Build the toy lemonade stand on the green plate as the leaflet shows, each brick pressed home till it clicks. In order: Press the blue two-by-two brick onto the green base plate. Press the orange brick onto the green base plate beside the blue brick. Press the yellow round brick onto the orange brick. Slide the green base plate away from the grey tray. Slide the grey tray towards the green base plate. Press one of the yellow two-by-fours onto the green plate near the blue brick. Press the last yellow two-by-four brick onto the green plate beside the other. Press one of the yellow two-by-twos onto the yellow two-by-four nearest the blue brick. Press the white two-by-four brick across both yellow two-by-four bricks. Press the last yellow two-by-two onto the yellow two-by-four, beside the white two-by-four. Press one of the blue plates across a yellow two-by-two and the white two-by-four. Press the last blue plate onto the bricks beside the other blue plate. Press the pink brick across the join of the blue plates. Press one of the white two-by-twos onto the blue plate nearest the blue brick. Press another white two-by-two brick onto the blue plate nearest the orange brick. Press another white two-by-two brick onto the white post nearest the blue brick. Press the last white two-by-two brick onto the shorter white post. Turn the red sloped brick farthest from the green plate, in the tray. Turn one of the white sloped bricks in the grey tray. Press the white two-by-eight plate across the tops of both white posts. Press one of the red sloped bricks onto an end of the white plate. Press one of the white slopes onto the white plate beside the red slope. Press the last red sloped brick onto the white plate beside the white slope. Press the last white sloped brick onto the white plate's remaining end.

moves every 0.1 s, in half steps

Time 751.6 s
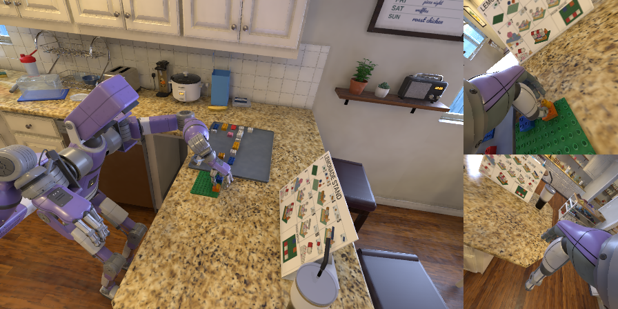C536 R416638350500600500596500472096t515488623i521606624m504606625r487607622e349643327 L502688452499600499401499515028t513475624i524432625m506432625r490460566e453651527

L501502501
L500478503t504500501
L494456506501500496500
L486450511t500499500
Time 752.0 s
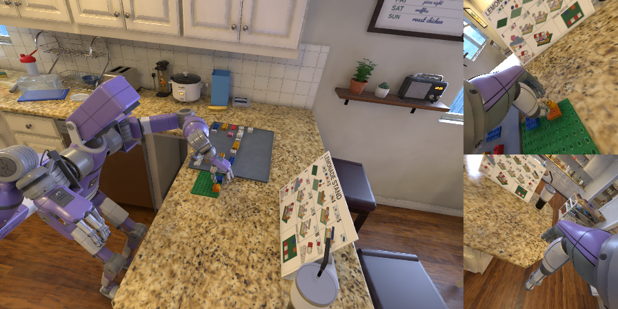C536 R417638350500600500596500472096t515488623i521606624m504606625r487607622e350643327 L502684452500600500401500515028t517475625i524432625m506432625r490460566e453648527

L482462516501500499500t498500500
L487480513
L496494504
hold
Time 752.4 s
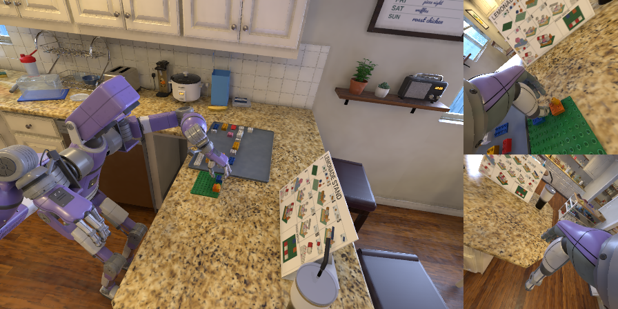C536 R417638350500600500596500472096t515488623i521606624m504606625r487607622e350643327 L499679455501600501401501515028t515474625i524432625m506432625r490460566e452646529

hold
L508510491
L517520486499500501500
L520532486
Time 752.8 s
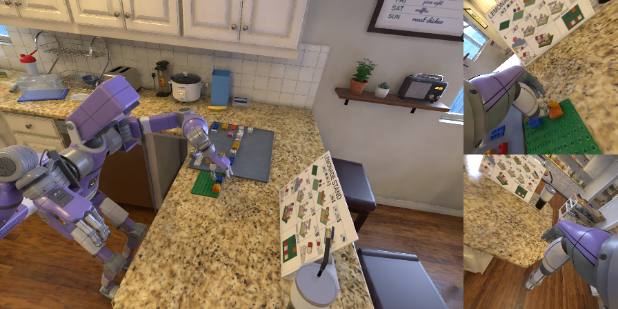C536 R417638350500600500596500472096t515488623i521606624m504606625r487607622e350643327 L501681453500600501401500515028t515474625i524432625m506432625r490460566e453647527

L517542489499500501500e506514489
L508544491e501514499
L504538496
L501532499
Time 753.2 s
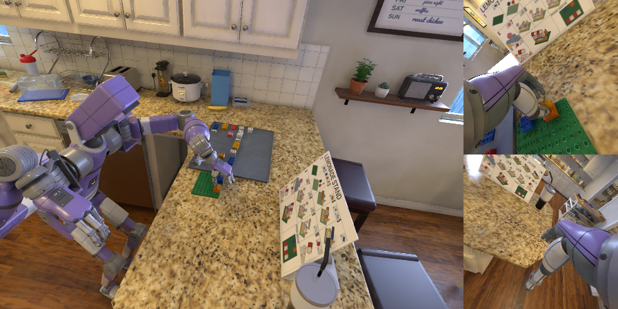C536 R417638350500600500596500472096t515488623i521606624m504606625r487607622e350643327 L503688451500600500401500515029t514476624i524432625m506432625r490460566e454650526

L500536500
L501536501
hold
hold
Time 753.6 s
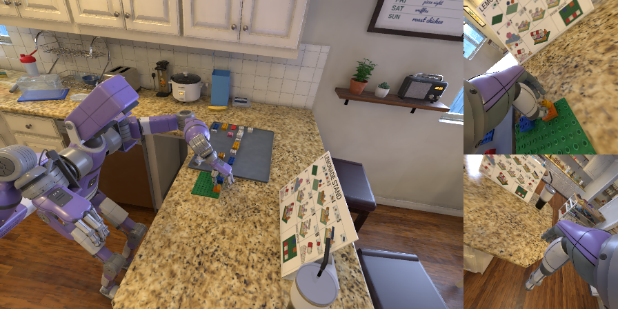C536 R416638350500600500596500472096t515488623i521606624m504606625r487607622e349643327 L503688451499600499401499515028t513475624i524432625m506432625r490460566e454650525

Lt503499500
L501534504501500499500t503499501
L503520503t504499501
L500502503503500497500
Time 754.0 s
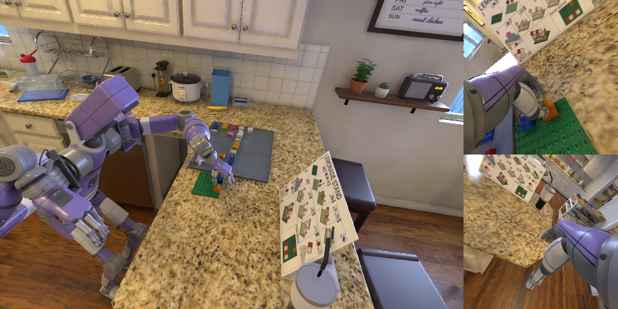C536 R417638350500600500596500472096t515488623i521606624m504606625r487607622e350643327 L503688451498600500401498515028t515475624i524432625m506432625r490460566e454650526

L499480504
L494458506
L486452511t499500500
L480462517500500497500
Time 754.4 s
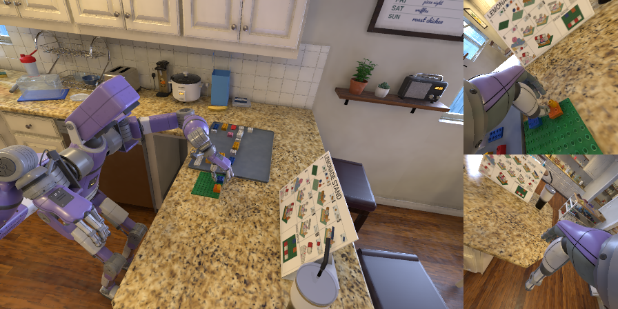C536 R417638350500600500596500472096t515488623i521606624m504606625r487607622e350643327 L501680453500600500401500515027t516474625i524432625m506432625r490460566e453647527

L487480513501500499500
hold
hold
hold
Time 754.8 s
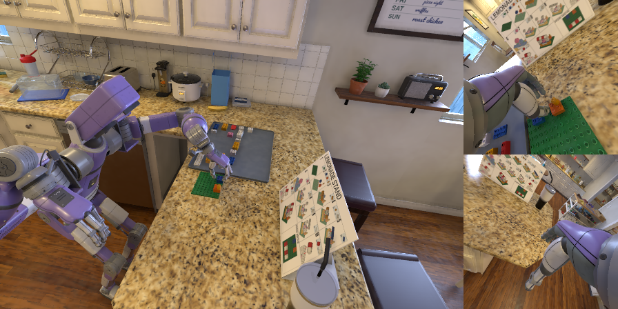C536 R417638350500600500596500472096t515488623i521606624m504606625r487607622e350643327 L500679454501600501401501515028t516474625i524432625m506432625r490460566e453646528

L501500493e501492496
L501500487499500501500
L501500490
hold
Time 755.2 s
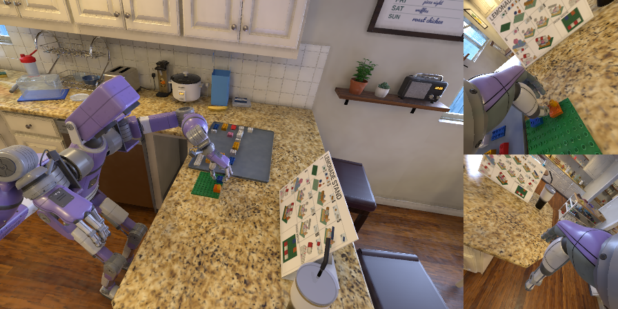C536 R417638349500600500596500472096t515488623i521606624m504606625r487607622e350643327 L501679452500600500401500515028t516474625i524432625m506432625r490460566e453645527

L500502500
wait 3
L499500501
hold
L500500503
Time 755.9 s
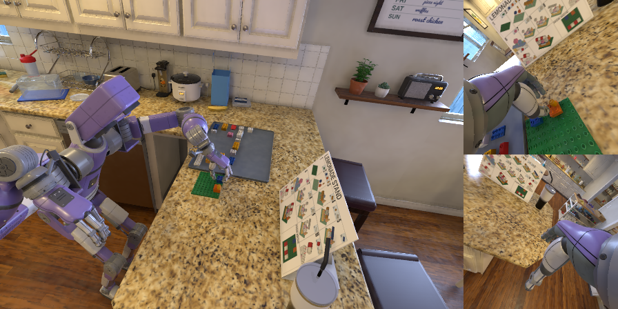C536 R417638350500600500596500472096t515488623i521606624m504606625r487607622e350643327 L500679452500600500401500515028t516474625i524432625m506432625r490460566e453645527

hold
hold
hold
L510516493
L518534487
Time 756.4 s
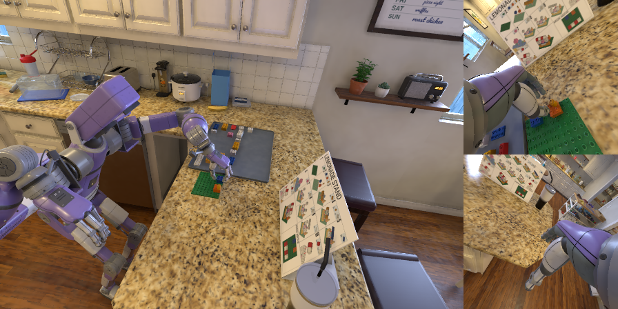C536 R417638350500600500596500472096t515488623i521606624m504606625r487607622e350643327 L501680452500600500401500515028t516474625i524432625m506432625r490460566e453646527

L518548487
L511552491
L504544499500498500500t499500500
L500534500
